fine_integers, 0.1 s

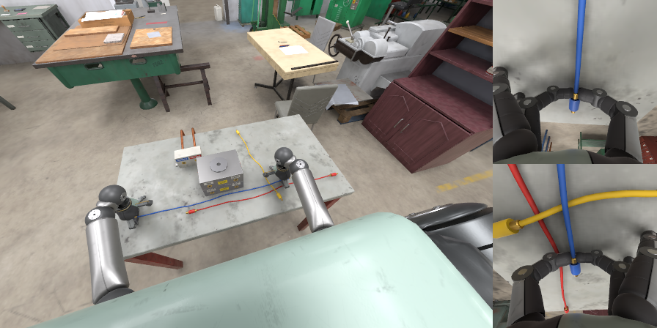R 488 -324 6, 2 -16 -99, 100 3 1, 3, tips 0 -13 127, 23 97 134, 0 8 128, -23 87 140. L 494 402 5, 2 16 -99, -100 2 -1, 3, tips 0 12 127, 23 -98 133, 0 -8 129, -23 -89 140. Base. Camera 124 -20 777, 55 -16 -82, -28 -96 0
48753,-32441,621,21023,21606,-1563,303,0,-1265,12702,2303,9728,13368,0,808,12822,-2303,8747,14013,49403,40166,480,-21107,21555,1530,301,0,1241,12740,2303,-9808,13277,0,-830,12868,-2303,-8928,13968,0,0,0

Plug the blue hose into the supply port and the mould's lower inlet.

48761,-32397,2540,21038,21630,-1634,0,0,281,11733,2303,9128,13868,0,-1614,11096,-2303,8047,14413,49411,40214,2381,-21124,21588,1622,0,0,-315,11786,2303,-9208,13777,0,1693,11034,-2303,-8528,14168,-22,-3,-1
